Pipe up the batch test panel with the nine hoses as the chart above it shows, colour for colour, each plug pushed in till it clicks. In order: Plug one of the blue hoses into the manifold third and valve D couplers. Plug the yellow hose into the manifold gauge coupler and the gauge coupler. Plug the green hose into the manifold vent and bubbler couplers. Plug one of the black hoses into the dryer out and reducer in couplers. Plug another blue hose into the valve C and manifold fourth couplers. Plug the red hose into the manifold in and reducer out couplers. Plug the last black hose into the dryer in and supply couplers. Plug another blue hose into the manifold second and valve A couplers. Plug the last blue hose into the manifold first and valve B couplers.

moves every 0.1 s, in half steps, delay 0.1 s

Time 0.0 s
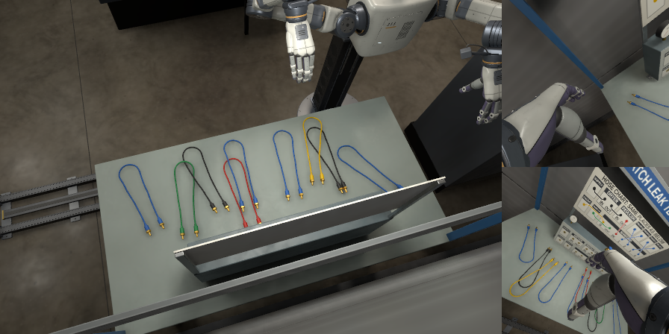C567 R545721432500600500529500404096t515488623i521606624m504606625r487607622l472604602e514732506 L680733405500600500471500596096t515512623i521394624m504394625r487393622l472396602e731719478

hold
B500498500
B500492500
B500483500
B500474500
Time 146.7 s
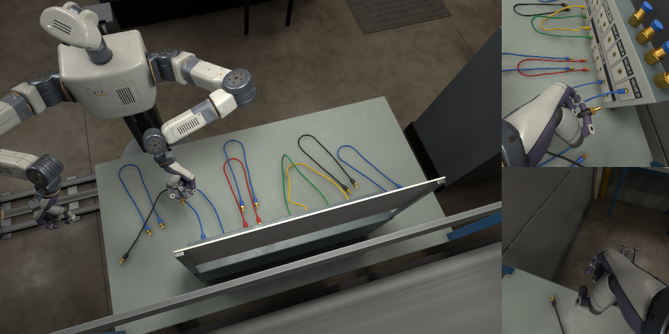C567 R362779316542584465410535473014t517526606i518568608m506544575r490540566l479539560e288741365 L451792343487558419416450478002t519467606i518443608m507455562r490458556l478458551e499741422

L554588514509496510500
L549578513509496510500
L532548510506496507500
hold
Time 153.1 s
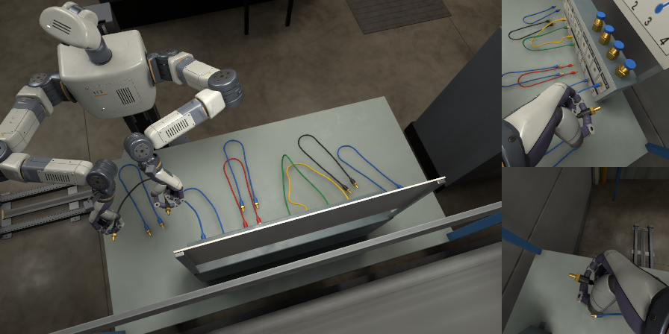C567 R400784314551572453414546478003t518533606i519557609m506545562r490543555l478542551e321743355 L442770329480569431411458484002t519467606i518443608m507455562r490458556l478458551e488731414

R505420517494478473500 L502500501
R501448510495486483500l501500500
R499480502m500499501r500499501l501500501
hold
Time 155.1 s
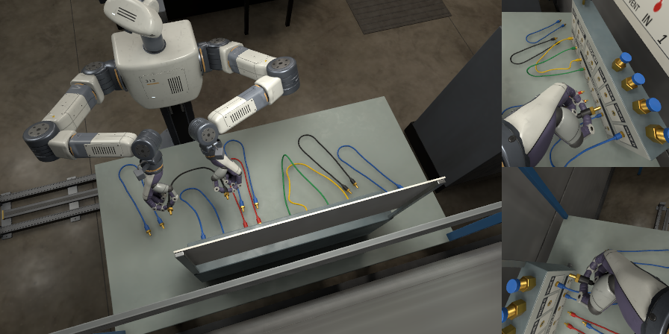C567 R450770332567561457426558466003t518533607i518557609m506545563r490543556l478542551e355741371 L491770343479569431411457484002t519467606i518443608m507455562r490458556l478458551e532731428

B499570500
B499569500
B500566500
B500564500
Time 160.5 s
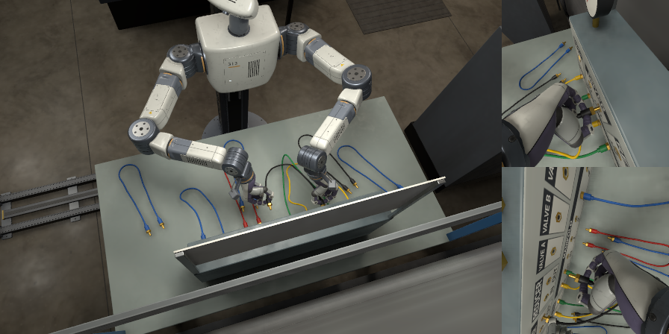C567 R526795345588542478455588487003t518533607i519557609m506545563r490544555l478542551e420765389 L570799344480584449411463474002t519466606i518443608m507455562r490458556l478458551e596746434

hold
R499502498
hold
hold
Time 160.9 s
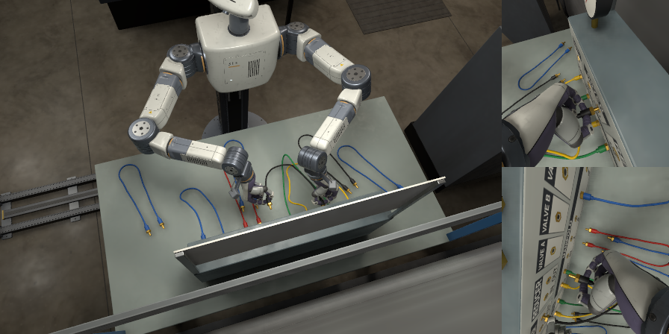C567 R526795345588542478455588487003t518533607i519557609m506545563r490544555l478542551e420765389 L570799343480583449411463474002t519466606i518443608m507455562r490458556l478458551e595746433

L501500489493496498500
L502500485486494496500
L503498480482492495500
L506496477482492495500
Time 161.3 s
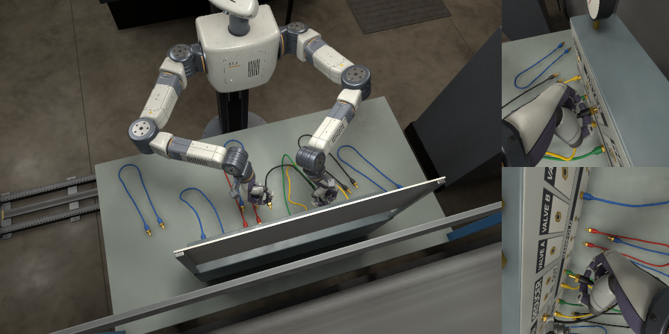C567 R526795345588542478455588487003t518533607i519557609m506545563r490544555l478542551e420765389 L570799342483580443411463473002t518466606i518443608m507455562r490458556l478458551e595746433

L506494471488496495500
L507496467
L506496471
hold
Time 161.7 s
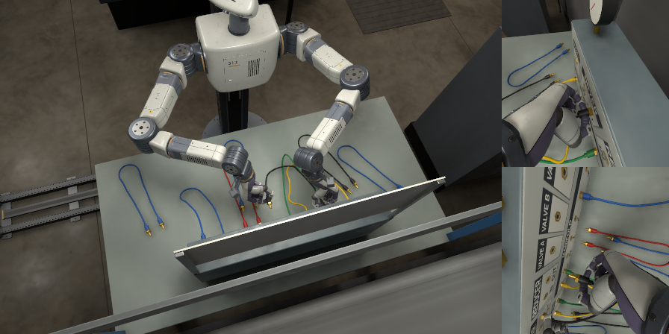C567 R526795346588542478455588486003t518533607i519557609m506545563r490544555l478542551e420765389 L571798339487577438411463473002t515465605i518441609m507455562r490458556l478458551e594747432

L502498485
L500500494
L498502501
L496504507
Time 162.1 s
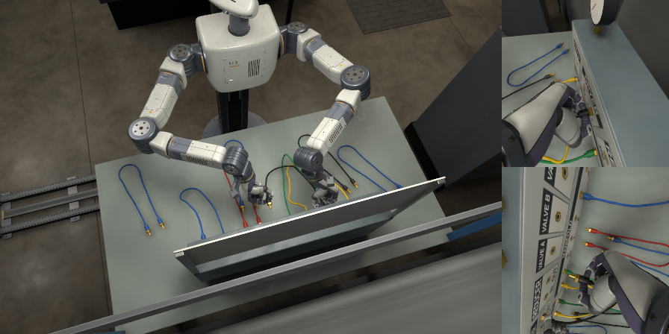C567 R526795345588542478455588487003t518533607i519557609m506545563r490544555l478542551e420765389 L571798339487576437411463473002t516465606i518442609m507455562r490458556l478458551e595747433

hold
L497502505
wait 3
L501498502
hold
hold
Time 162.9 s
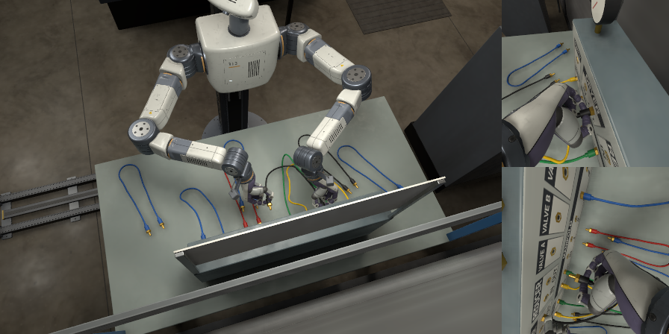C567 R526795345588542478455588487003t518533607i519557609m506545563r490544555l478542551e420765389 L571799340487577437411463473002t518466606i518442609m507455562r490458556l478458551e596746433

hold
R520498505501498516500 Lt501486492i503516491
R540496507499494532500 Lt500497499i500503499
R551496510497494538500t502510494i503486491r500499500 L501500502t500502500i500499500
R550498508497494540500t501509495i502487492 L500498508t500504500i499497499
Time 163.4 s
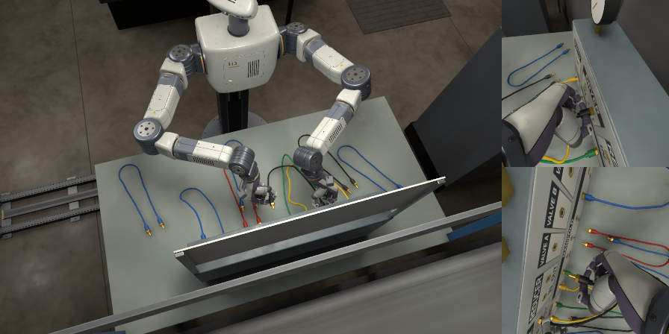C567 R529796345584551480446583485003t518533607i519557609m506545563r490544555l478542551e428761387 L571799340487577437411463473003t517466606i518441609m507455562r490458556l478458551e596746433

R546498508498496538500 L502482537499500502500t500507500i499491499m500501502r500501501l500501501
R546498508498496538500 L510464564498500509500t499509499i499490498m500501506r500503503l500500503
R549496511498494538500 L527472565495502520500t500505500i500494499r500502506l500502505
R551496510497494540500t501510495i501486491 L543492548495504533500t500501500m500500506l500501503
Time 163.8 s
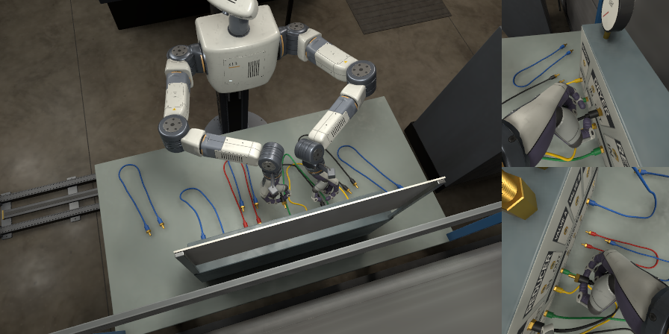C567 R538796347567573482425564482003t519533607i520557609m506545563r490543556l478542551e450754388 L571795347485576437412461474014t517473606i517433608m507456565r490459557l478459552e601744438

R551502504497496540500t502512493i502484489 L552506535496506537500i500501500m500500506r500500503l501502505
R549504496498496536500t502514492i502482487 L553508531497506538500r500500502
R534508480500498521500t502517490i504481486 L549506532494506537500t500499500m500500504r500500502l501501503
R520510467t501512493i504485490m500500499 L547506532494506537500r500500502l500500502
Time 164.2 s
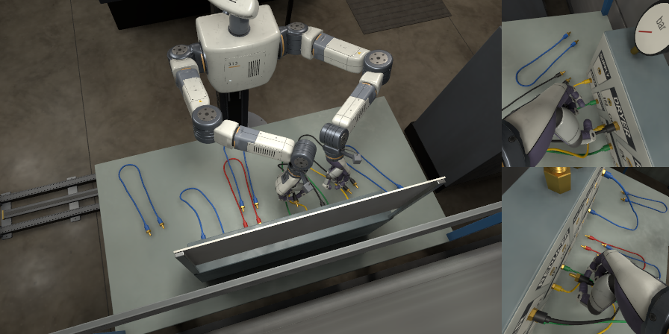C567 R548797348544588484411540478003t519533607i518557608m506545563r490543556l478542551e475750395 L581794356465567435424439478015t517475606i517432608m507456572r490460563l479461558e617749453

R507510473498500501500t500508496i502488493 L546506530494506537500r500500502
Rt501511494i503486491 L548508530494506537500r500500502
Rt500508496i502488493 L546508530495504535500
Ri500487492m500500501 L541506528497504532500
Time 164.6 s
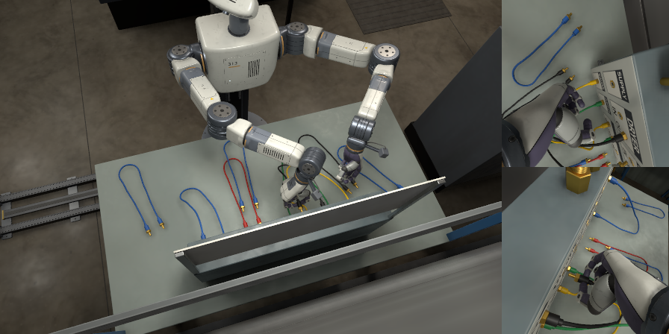C567 R551799343541590484410537477003t519533607i521557608m506545562r490543556l478542551e483752398 L590795362446552434443420484014t517474606i517432608m507456574r490460565l478461560e628757468

L525504516497504520500
hold
hold
L498500499
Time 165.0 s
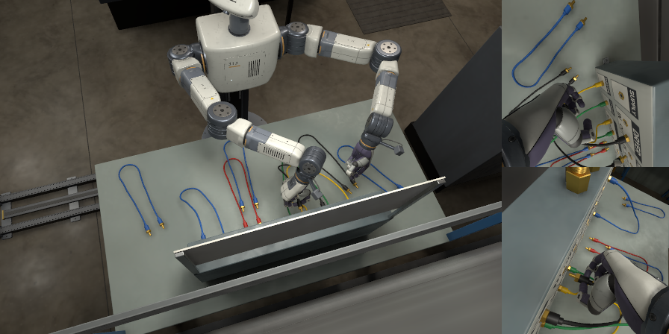C567 R551798343541590483410537477003t519532607i519557608m506545563r490543556l478542551e483752398 L596796366437541434455412487014t517474606i517432608m507456574r490460566l478461560e631761475

hold
hold
hold
R501502498493502498500
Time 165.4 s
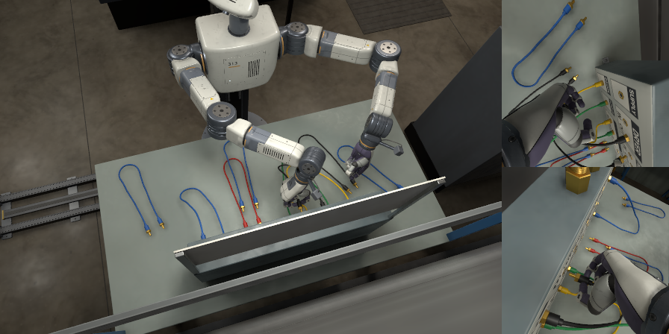C567 R551798343541590483410537477003t519532607i519557608m506545563r490543556l478542551e483752398 L595796366437542434455412487014t517474606i517432608m507456574r490460566l478461560e631761475

R501502496484502494500
R500502494479504493500
R500502492480504495500
R504502493489502497500e494510495
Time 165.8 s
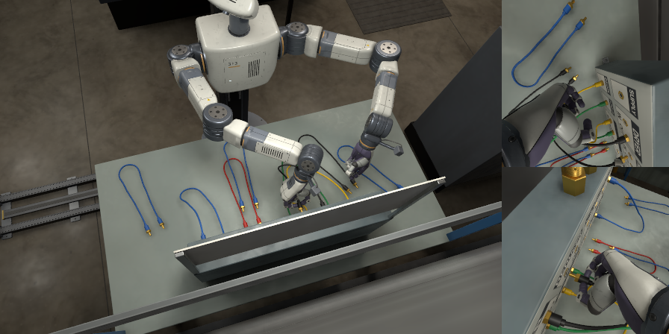C567 R551799342544586474411538475003t519532607i519557608m506545563r490543556l478542551e479752396 L595796366437542434455412487014t517474606i517432608m507456574r490460566l478461560e631761475

R505500490
R503502489500500500500
R503500489
R504500491
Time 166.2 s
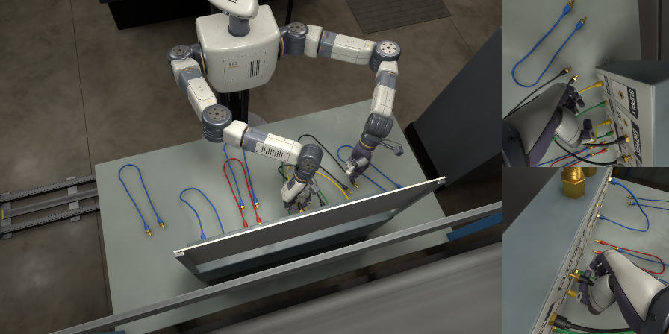C567 R552799340544584469411538474003t519532607i519557608m506545563r490543556l478542551e479753396 L595796366437542434455412487014t517474606i517432608m507456574r490460566l478461560e631761475

R502500491t501510494
Rt501512493i503485491
Rt501515492i503483489
Rt502517490i504481487
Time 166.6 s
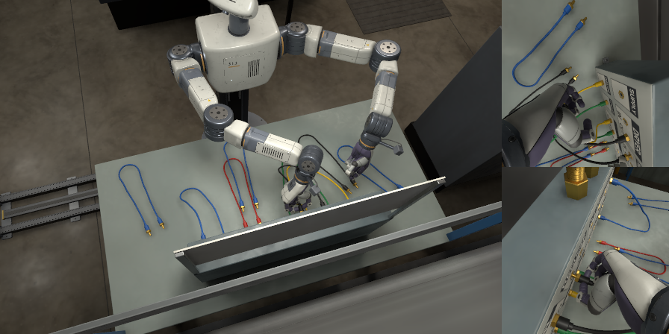C567 R552799339544584469411538474003t519533607i519557608m506545563r490543556l478542551e481753396 L595795366437542434455412487014t517474606i517432608m507456574r490460566l478461560e631761475

R501500496t502520488i505479485
R502500491493504498500t503521487i505478483
R504500486484506496500i505478484
R507498479479508493500t503520488e496512495
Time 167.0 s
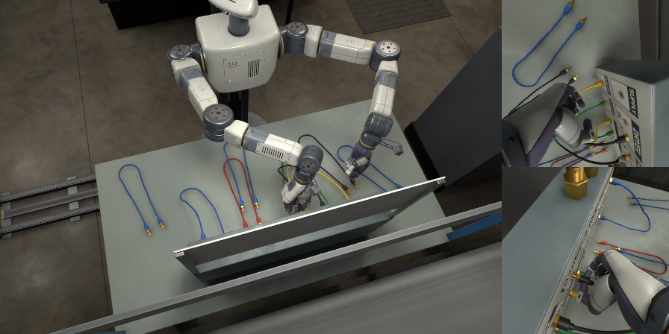C567 R552799338545583467411538474003t518533606i518557608m506545563r490543556l478542551e480753396 L595795366437542434455412487014t517474606i517432608m507456574r490460566l478461560e631761475

R508498477479508493500e501520496
R508496471484506494500e510516499
R510494464t502520488
R510496470
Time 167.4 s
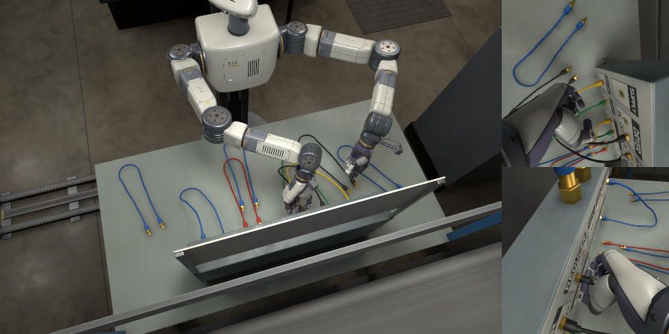C567 R553798335546576454411538474002t517534606i518558609m506545563r490543556l478542551e480756395 L595795367437542434455412487014t517474606i517432608m507456574r490460566l478461560e631761475

R506494477498500501500
R503496482
R502498491
R499500498
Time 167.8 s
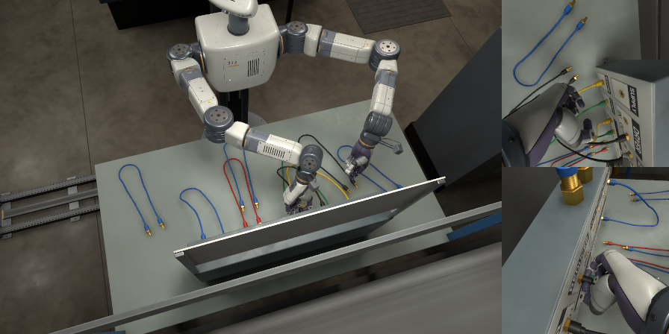C567 R554798334545576454411537474002t515535605i518559609m506545563r490543556l478542551e481757396 L595795367437542434455412487014t517474606i517432608m507456574r490460566l478461560e631761475

R497502505t505520488i506475483
R497502505
Rt504520488
Rt503516491i505480487
